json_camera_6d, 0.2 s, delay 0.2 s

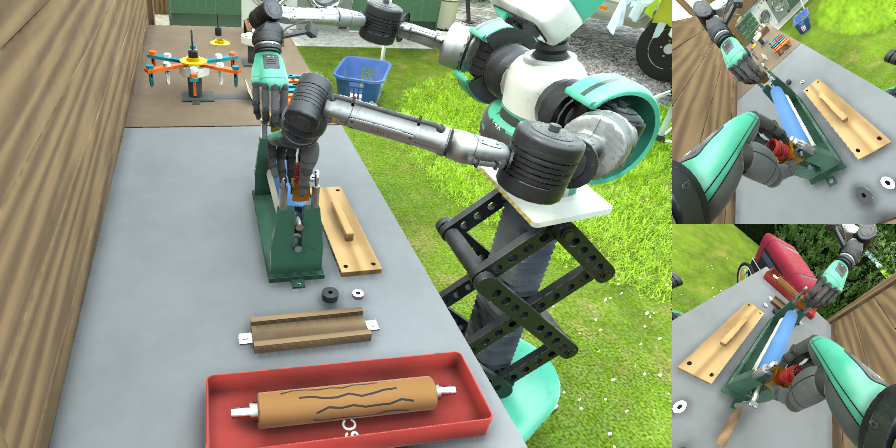R -131 -236 1174, -8 84 53, 23 53 -81, 25, tips 16 28 124, 21 67 125, 4 68 125, -12 61 122, -28 63 109. L -63 -70 931, -9 82 57, 22 57 -79, 25, tips 15 -29 124, 21 -68 125, 4 -69 125, -13 -64 122, -27 -66 109. Base. Camera 664, 8 -83 -55
{"right": {"position": [-0.131, -0.236, 1.174], "rotation": [0.971, -0.055, 0.234, 0.227, 0.533, -0.815], "gripper": 0.025, "thumb": [0.016, 0.028, 0.124], "index": [0.021, 0.067, 0.125], "middle": [0.004, 0.068, 0.125], "ring": [-0.012, 0.061, 0.122], "little": [-0.028, 0.063, 0.109]}, "left": {"position": [-0.063, -0.070, 0.931], "rotation": [0.972, -0.057, 0.230, 0.220, 0.572, -0.790], "gripper": 0.025, "thumb": [0.015, -0.029, 0.124], "index": [0.021, -0.068, 0.125], "middle": [0.004, -0.069, 0.125], "ring": [-0.013, -0.064, 0.122], "little": [-0.027, -0.066, 0.109]}, "base": [0.000, 0.000, 0.000]}

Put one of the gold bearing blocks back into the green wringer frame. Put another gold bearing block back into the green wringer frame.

{"right": {"position": [-0.130, -0.228, 1.180], "rotation": [0.970, -0.029, 0.241, 0.220, 0.519, -0.826], "gripper": 0.010, "thumb": [0.017, 0.046, 0.118], "index": [0.020, 0.054, 0.122], "middle": [0.005, 0.061, 0.123], "ring": [-0.012, 0.061, 0.122], "little": [-0.028, 0.063, 0.109]}, "left": {"position": [-0.064, -0.061, 0.938], "rotation": [0.974, -0.053, 0.222, 0.211, 0.580, -0.787], "gripper": 0.010, "thumb": [0.018, -0.046, 0.119], "index": [0.021, -0.057, 0.122], "middle": [0.004, -0.063, 0.123], "ring": [-0.013, -0.064, 0.122], "little": [-0.027, -0.066, 0.109]}, "base": [0.000, 0.000, 0.000]}
